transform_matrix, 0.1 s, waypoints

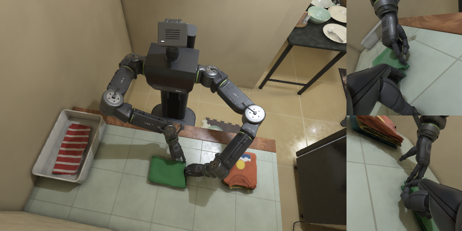R 460 116 876, 0 0 -100, 80 60 0, 0, tips 28 66 79, 24 92 101, 4 34 54, -9 31 50, -19 31 46. L 528 226 878, 0 8 -100, 4 100 8, 81, tips 13 8 104, 18 -87 105, 3 -87 105, -11 -87 102, -24 -86 87. Base. Camera 760 122 1909, -46 -7 -89, -18 98 2
right matrix: -0.601 0.799 -0.002 0.460 0.799 0.601 -0.004 0.116 -0.002 -0.004 -1.000 0.876; gripper: 0.000; thumb: 0.028 0.066 0.079; index: 0.024 0.092 0.101; middle: 0.004 0.034 0.054; ring: -0.009 0.031 0.050; little: -0.019 0.031 0.046
left matrix: -0.999 0.035 0.004 0.528 0.035 0.996 0.083 0.226 -0.001 0.083 -0.997 0.878; gripper: 0.081; thumb: 0.013 0.008 0.104; index: 0.018 -0.087 0.105; middle: 0.003 -0.087 0.105; ring: -0.011 -0.087 0.102; little: -0.024 -0.086 0.087
base: 0.000 0.000 0.000

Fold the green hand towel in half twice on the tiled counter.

right matrix: -0.605 0.797 -0.001 0.460 0.797 0.605 -0.002 0.116 -0.001 -0.003 -1.000 0.874; thumb: 0.027 0.066 0.079; middle: 0.005 0.034 0.055
left matrix: -1.000 0.031 0.002 0.529 0.031 0.996 0.083 0.226 0.001 0.083 -0.997 0.877; index: 0.018 -0.086 0.105; middle: 0.004 -0.087 0.105; little: -0.023 -0.086 0.087
